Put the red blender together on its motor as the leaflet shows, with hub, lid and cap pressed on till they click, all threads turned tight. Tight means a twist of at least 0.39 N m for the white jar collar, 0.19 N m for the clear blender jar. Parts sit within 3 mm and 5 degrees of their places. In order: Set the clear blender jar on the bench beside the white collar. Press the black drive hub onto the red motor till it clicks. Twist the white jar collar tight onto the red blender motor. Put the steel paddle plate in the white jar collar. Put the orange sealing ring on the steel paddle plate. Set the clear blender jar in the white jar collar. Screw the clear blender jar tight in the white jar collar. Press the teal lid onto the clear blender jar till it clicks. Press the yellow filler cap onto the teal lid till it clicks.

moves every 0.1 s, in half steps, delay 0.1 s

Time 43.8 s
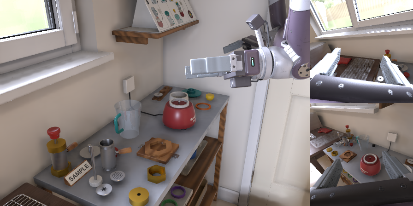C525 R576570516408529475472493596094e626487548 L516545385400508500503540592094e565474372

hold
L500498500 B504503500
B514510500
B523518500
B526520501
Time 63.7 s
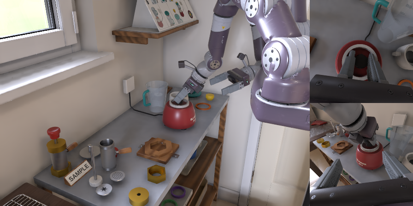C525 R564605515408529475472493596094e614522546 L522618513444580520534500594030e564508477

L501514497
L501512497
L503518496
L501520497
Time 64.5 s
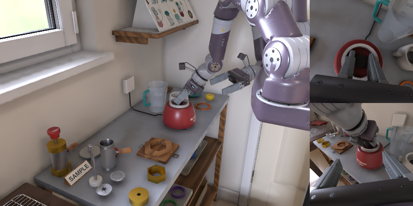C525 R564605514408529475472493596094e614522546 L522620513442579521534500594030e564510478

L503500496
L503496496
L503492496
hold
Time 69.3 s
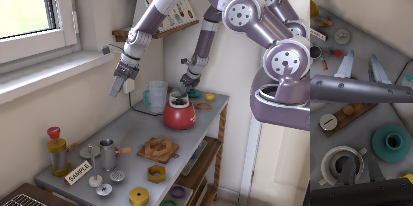C525 R536634573476586545576488563030e572518533 L460594477455589508516500599036e530496446

R503518498
R501510497
R501502497500500500470
R502502499
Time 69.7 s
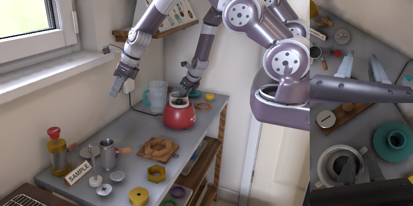C525 R536637573475586545577488563030e571522533 L460594477455589508516500599036e530496446

R502504499
hold
hold
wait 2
R502490499
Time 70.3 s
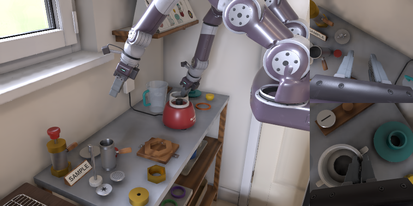C525 R536637573475586545576489564010e571522533 L460594476455589508516500599036e530496446

R503472498
R508440489501494502500
R515414473500484500500
R523408455500474500500
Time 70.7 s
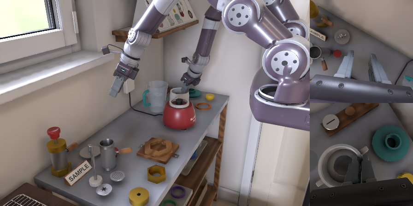C525 R537629571474586544574489566010e573517532 L460594477455589508516500599036e530496446

R528418443500468500500
R529430433498464501500
R526440426497464499500
R522450417499464498500
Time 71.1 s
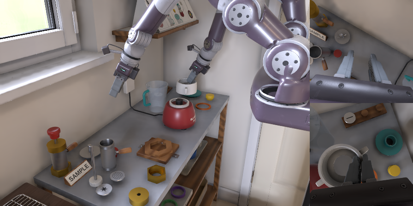C525 R542612559464585537557489582010e586500523 L460594476455589508516500599036e530496446

R517458411499464498500
R509468408498466501500
R501478410498470501500
R498490435497480499500
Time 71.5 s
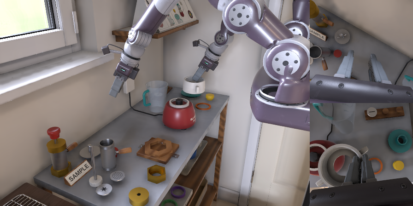C525 R545604541456585527535488593010e596492513 L460594476455589508516500599036e530496446

R500498459497488499500
R501502481
R502500492
hold
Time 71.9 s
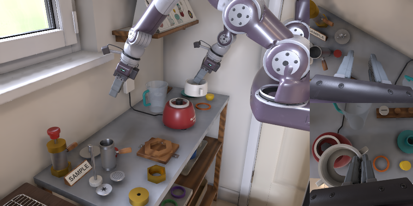C525 R545604533454586523528489595010e597491509 L460594477455589508516500599036e530496446

hold
R486500492
R469502485
R452504476502500499500
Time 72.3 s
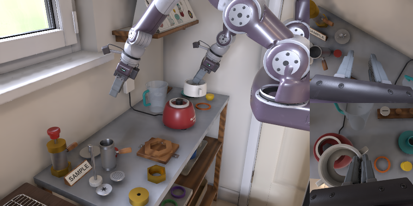C525 R543604532454586523528489595010e597491509 L460594477455589508516500599036e530496446

R440506469
R438510466
R442514470
R460520477501500502500
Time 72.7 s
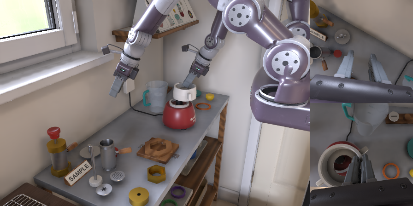C525 R530606526455586524528488595010e586493506 L460594477455589508516500599036e530496446

R476524486
R490522494
R499520498
R503514501
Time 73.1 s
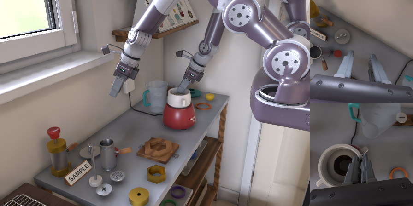C525 R525612523455586524528488595010e579498505 L460594476455589508516500599036e530496446

R500508500
R500510500
hold
hold
R504510500499510498500
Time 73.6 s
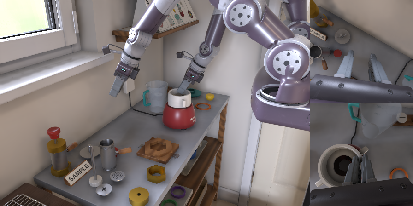C525 R525612523454585525528487595010e579499505 L460594476455589508516500599036e530496446

R508510498499520498500
R511510499499530498500
R511510496499536498500
R511510496499538498500
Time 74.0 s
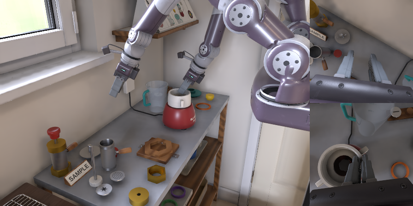C525 R527612523459585531542488590010e577498503 L460594476455589508516500599036e530496446

R511508496499538498500
R512508493499540498500
R510508494500540500500
R510506492500538500500
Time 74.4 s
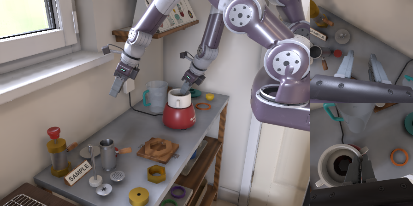C525 R530612521469586541565488575010e573498498 L460594476455589508516500599036e530496446

R510506492500538500500
R509506491500538500500
R507504492500540500500
R506504490500538500500
